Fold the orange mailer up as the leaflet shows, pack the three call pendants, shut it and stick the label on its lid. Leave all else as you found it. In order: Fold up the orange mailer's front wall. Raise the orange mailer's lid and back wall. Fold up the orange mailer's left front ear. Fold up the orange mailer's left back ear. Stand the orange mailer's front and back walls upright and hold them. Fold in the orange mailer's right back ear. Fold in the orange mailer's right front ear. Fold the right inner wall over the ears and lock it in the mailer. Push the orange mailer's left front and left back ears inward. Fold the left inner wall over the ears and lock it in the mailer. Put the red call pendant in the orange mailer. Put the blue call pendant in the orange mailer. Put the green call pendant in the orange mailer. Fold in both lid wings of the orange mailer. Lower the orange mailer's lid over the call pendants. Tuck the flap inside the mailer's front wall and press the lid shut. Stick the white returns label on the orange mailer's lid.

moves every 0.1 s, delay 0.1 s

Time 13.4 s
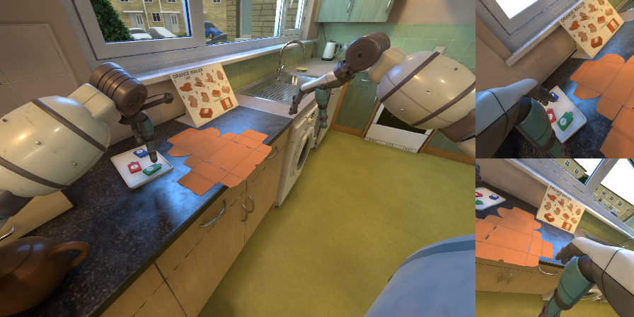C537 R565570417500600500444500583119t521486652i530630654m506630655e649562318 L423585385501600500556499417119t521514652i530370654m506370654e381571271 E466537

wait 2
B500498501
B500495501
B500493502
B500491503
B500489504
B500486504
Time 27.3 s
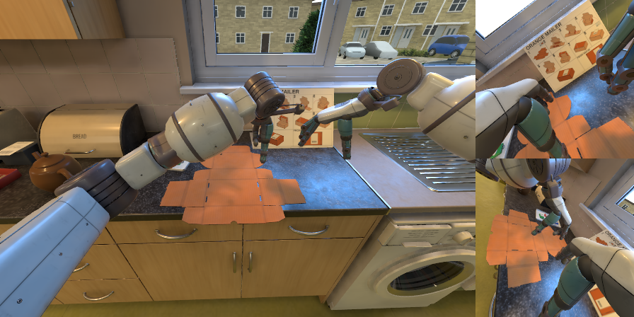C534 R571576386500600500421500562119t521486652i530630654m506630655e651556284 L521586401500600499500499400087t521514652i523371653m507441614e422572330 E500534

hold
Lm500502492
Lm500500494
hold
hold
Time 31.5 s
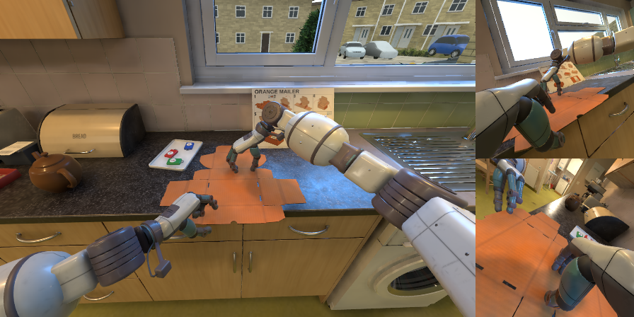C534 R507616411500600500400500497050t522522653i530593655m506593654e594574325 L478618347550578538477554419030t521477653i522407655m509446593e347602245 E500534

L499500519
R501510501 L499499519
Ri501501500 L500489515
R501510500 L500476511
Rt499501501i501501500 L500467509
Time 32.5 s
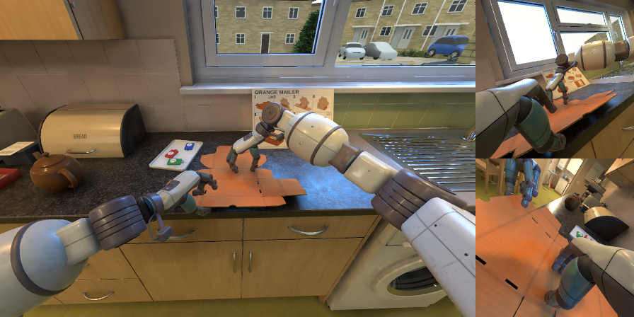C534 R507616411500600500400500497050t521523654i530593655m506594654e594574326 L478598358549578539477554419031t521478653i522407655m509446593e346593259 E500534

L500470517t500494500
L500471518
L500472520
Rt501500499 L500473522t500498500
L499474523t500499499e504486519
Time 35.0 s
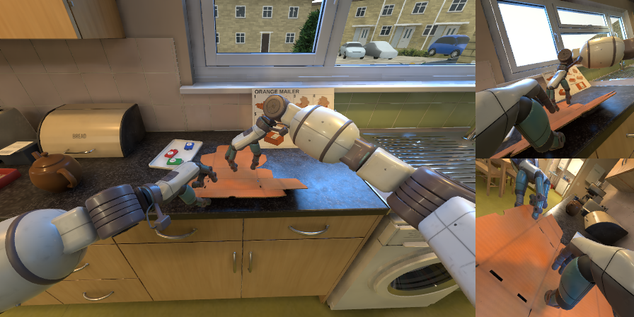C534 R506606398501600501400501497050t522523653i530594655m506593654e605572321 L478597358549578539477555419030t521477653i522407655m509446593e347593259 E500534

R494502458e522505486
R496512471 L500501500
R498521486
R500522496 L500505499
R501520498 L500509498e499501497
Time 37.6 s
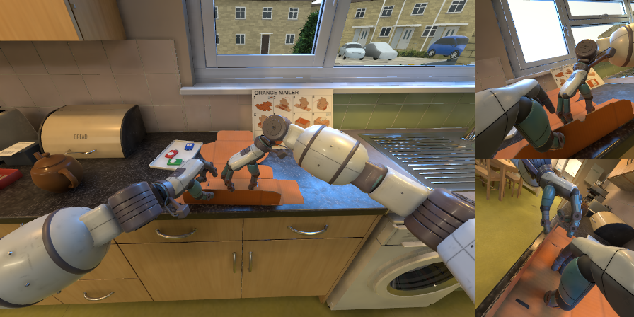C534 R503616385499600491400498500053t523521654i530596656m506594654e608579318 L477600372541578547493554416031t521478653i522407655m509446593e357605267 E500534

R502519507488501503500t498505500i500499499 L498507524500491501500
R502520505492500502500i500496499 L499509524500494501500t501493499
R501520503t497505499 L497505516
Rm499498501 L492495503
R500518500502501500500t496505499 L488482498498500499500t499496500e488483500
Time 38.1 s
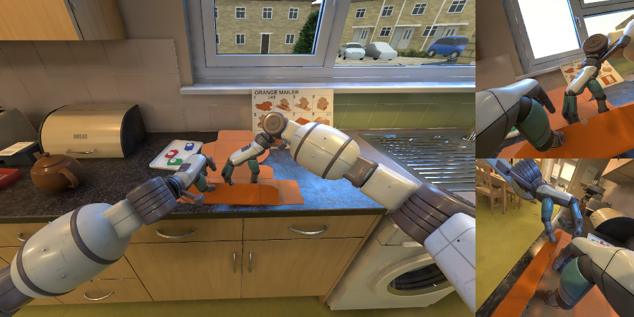C534 R504615386497598481400497500052t523522653i530594655m507595654e605579320 L476601379536578550500554416028t522475653i522407655m509446593e362608271 E500534

R500516498509500499500t497504500i500499500m499500501 L488470505494500497500e489474511
R500514496515500498500t498506499i500497499m499500500 L487468517488499494500t499499500e492469521
R501512496517500498500t499509499i500495499m500499500 L485476526482499492500t499500500
R501510496518500500500t499510499i500495499m500498500 L480486531477500490500t500504500
R500510495518499502500 L478491534474500489500
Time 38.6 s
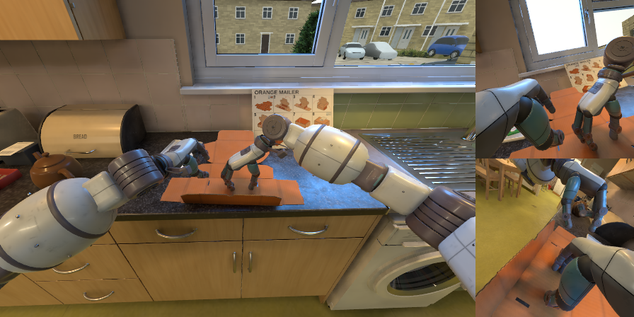C534 R503616384500600503400500500047t522525653i530591654m506594654e613579314 L470589383543583536505538408026t521473653i522407655m509446593e358595278 E500534

R501511495519499502500t500505500i500498500 L478494537473500488500t500504500
R502511495519499502500t500502500i500499500 L481496541473500489500
R502512496519499502500t501500500i500501500e522508480 L485496547474499489500
R501512496519499502500t500498500 L489496553474499489500
R501512496518499502500i501502501 L494497557475499489500
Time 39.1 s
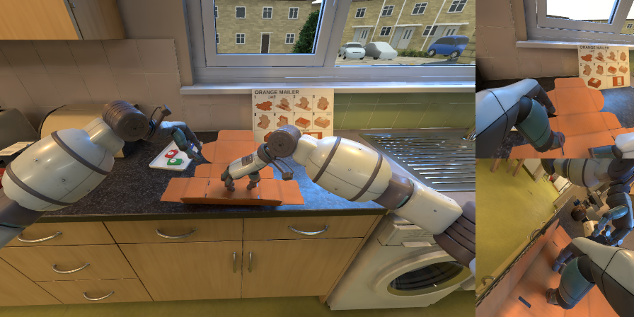C534 R504615383496594535400497499043t521527653i529590653m506592654e624582306 L461585401560580498508492401030t521477653i522407655m509446593e367586295 E500534

R502512496518499502500t500498500 L497497561477499490500
R502512497517499502500t501497500 L500499560479499491500
R502512498515499502500t501497501 L501501556482499493500
R501512498514499501500i501503501 L502504551484499494500
R501511499510500500500 L502507545488499495500
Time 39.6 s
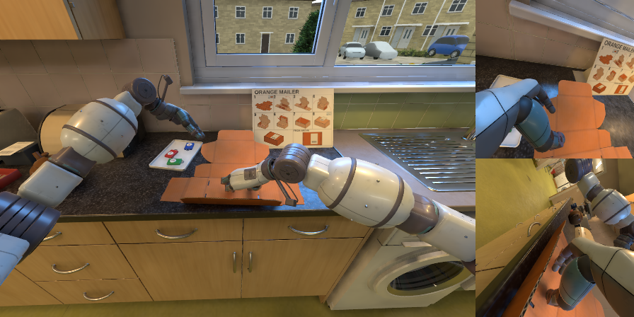C534 R504616381492579561400493496044t520526652i529590654m506592654e631588296 L461582427573562470503454411030t521477653i522407655m509446593e392575319 E500534

R500510501505500500500 L501513539491499497500
Rm500501501 L500518534493498498500
L499518530494498499500
L499514520
hold
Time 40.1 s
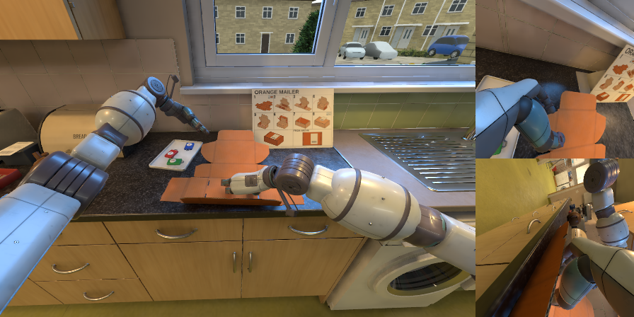C534 R504616381491574567400492496045t520526653i528589654m506594655e631589294 L462587444577551462499441419030t521477653i522407655m509446593e413561330 E500534

L498505503
hold
L499503502500500500500
hold
hold
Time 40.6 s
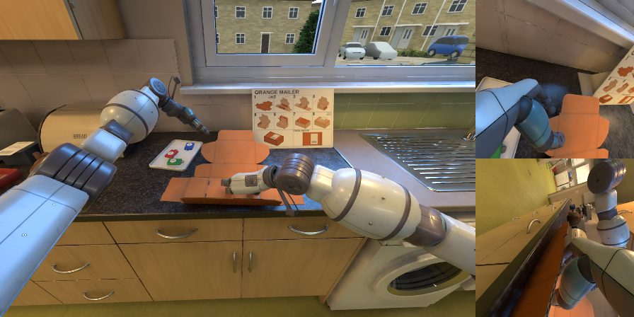C534 R504616381491574567400492495045t520526653i528589654m506594655e632589295 L462588445577552462500441419030t521477653i522407655m509446593e413562331 E500534

hold
hold
hold
L499503503
L499504503
hold
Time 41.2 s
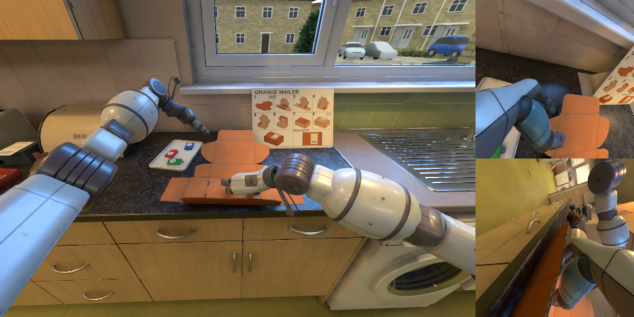C534 R504616381491574567400492495045t520526653i528589654m506594655e631589295 L461588445577552462500441419030t521477653i522407655m509446593e414561331 E500534

hold
hold
L503509505501500500500
L506517508503501500500
L509523509504501500500
L509522509504501500500
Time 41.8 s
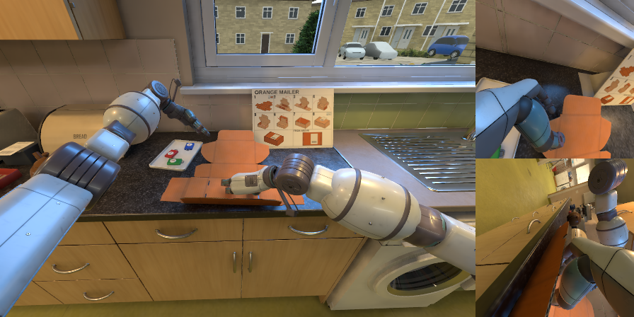C534 R504616381491574567400492495045t520526653i528589654m506594655e632589295 L463592447576553463499443418030t521477653i522407655m509446593e417562331 E500534

L508522509504501500500
L509520509504501500500
L515514504
L520507498e495514496
L524503495e493515495
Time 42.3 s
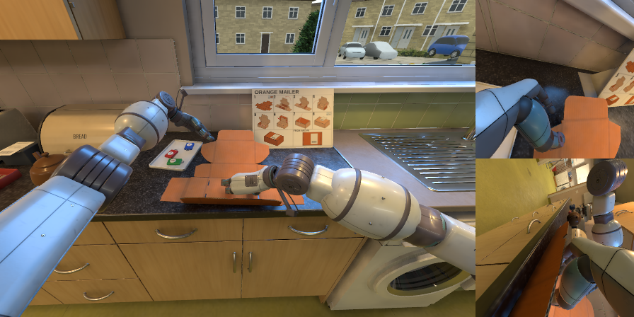C534 R504616381491574567400492495045t520526653i528589654m506594655e631589294 L469601449576555465498448415030t521477653i522407655m509446593e420566331 E500534

L523500493
L516485488
L506469482501500500500
L498462476507500499500
L497465472513500499500
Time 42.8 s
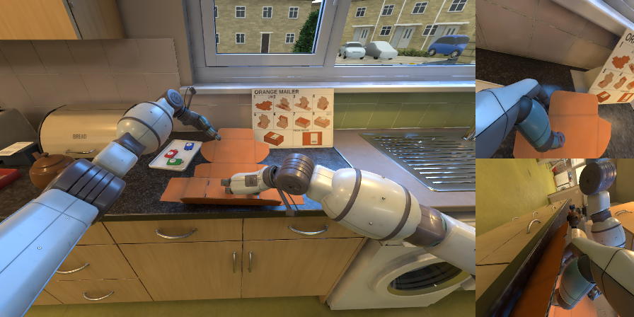C534 R504616381491574567400492495045t520526653i528589654m506594655e631589294 L477593443576556466499449414030t521477653i522407655m509446593e409573326 E500534

R500509503 L498471467517500499500e449526471
L499472464520501499500
L499475461521501498500
L499479460520501498500
L499481458517501498500
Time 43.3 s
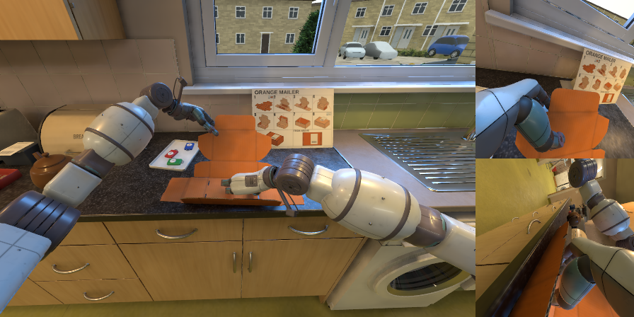C534 R504616381491574567400492495045t520526653i528589654m506594655e632589294 L476577424576564488499483401031t521477653i522407655m509446593e386586310 E500534

L499483455514501499500
L499486452511501499500
L499491451510501499500e467511466
L498497451509501499500
L498501450508501499500
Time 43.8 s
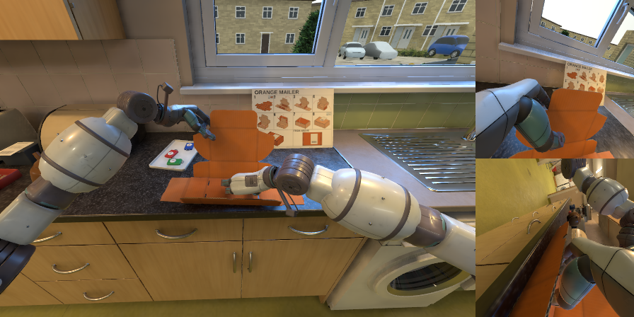C534 R504616381491574567400492495045t519526653i528589654m506594655e632589294 L476571402576565502499504400031t521477653i522406655m509446593e369593293 E500534

L499505451507501499500i499502500
L499509451507501499500
L499514452506502499500
L499517453505502500500i500502500
L499521456505501500500e478505459
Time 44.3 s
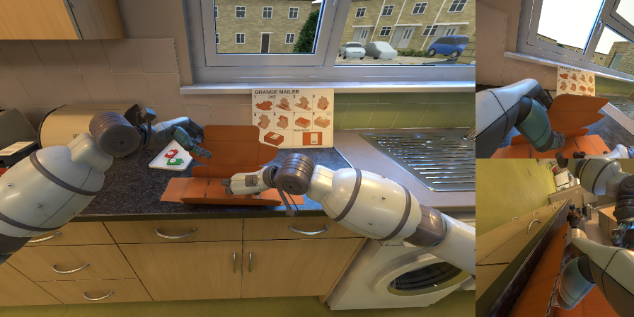C534 R504616381491574567400492495045t519526653i528589654m506594655e632589294 L475574377577563510498517401031t521477653i521406655m509446593e357598273 E500534

L500524458505501500500
L500520470503501499500
L500511486
hold
Li500502499
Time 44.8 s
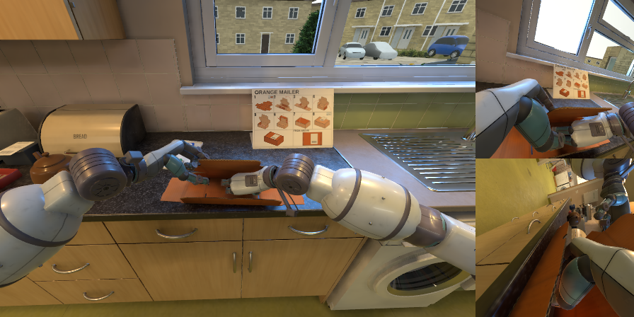C534 R504616381491574567400492495045t520526653i528589654m506594655e632589295 L475582362577562513498523403031t521477653i521407655m509446593e351600261 E500534

hold
hold
hold
L500500502
hold
hold
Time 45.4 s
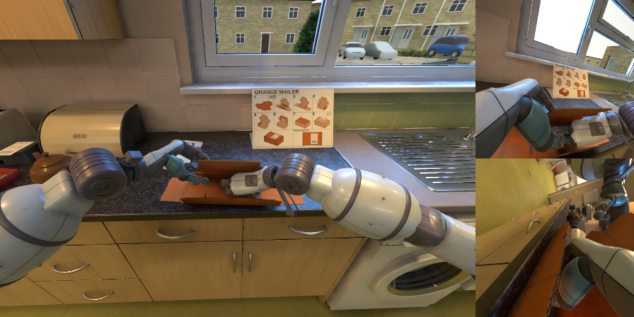C534 R504616381491574567400492495045t520526653i528589654m506594655e632589294 L475581363577562513498522403030t521477653i522408654m509446593e351600261 E500534

Li499500500
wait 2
L499487522497500500500i499500500
L498473544494500501500i499501501
L499469561493500501500
L501478564492500501500
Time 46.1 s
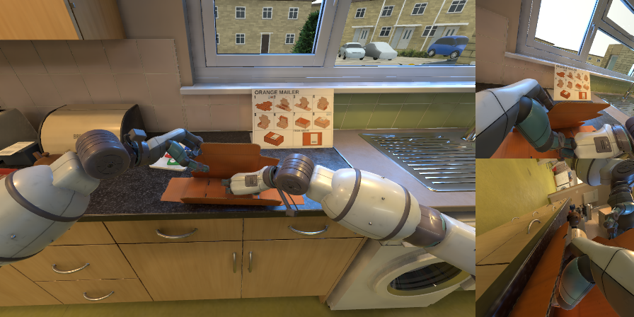C534 R504616381491574567400492495045t519526653i528589654m506594655e631589294 L475573376577564509497517401031t521478653i521407655m509446593e357597275 E500534

L501488566491500500500i500501500
R500509503498500498500 L501494568490499500500
R500508506492501498500 L501504568489499500500i500500499e535486546
R499507510484502497500 L501511568489499501500
R499507512480503496500 L500520567487499501500
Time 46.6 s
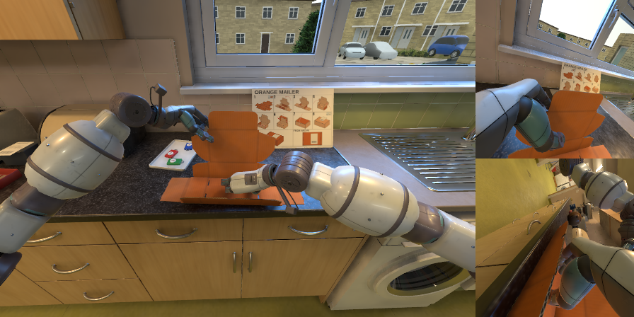C534 R503616381492580560400493497045t519526653i529589654m506594655e629587298 L475571408577564496496499400030t521478653i522407655m509446593e374590299 E500534

R499508513479503496500 L496525562487499501500
R500509512479502497500 L472518545491498501500
R501509511479501497500 L445507524496498501500
R500510510479501497500 L429502505e471493482
R499510510480501497500e480492519 L432507492502499500500
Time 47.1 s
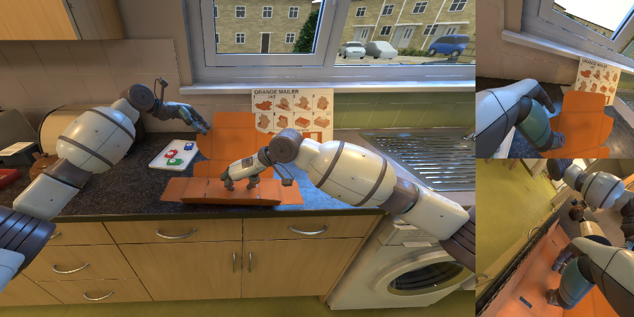C534 R503616384497596529400496501045t520526653i529590654m506594655e620582308 L458576425576563488497485401031t521478653i522407654m509446593e378585306 E500534

R500510507487501497500e486495513 L447515476504500499500
R501510505494500498500e493499505 L462523462505500499500
L475530448506500499500
L484533439507500498500
L491538435506500498500
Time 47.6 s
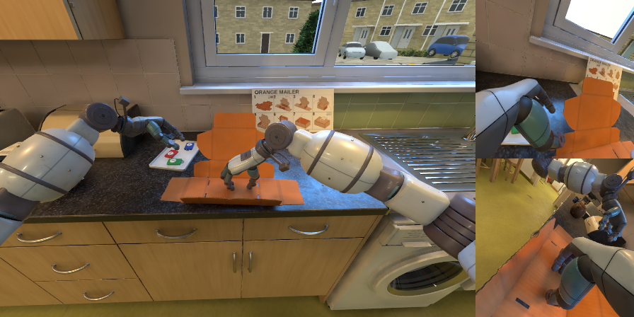C534 R503616384498598517400498501046t520526653i530590654m506594655e617580312 L440587405577563495498495400031t521478653i522407654m509446593e359593280 E500534

L497540435504501498500
L503540436502501498500
L508541437
L514542440500501499500e477495445
L517540447
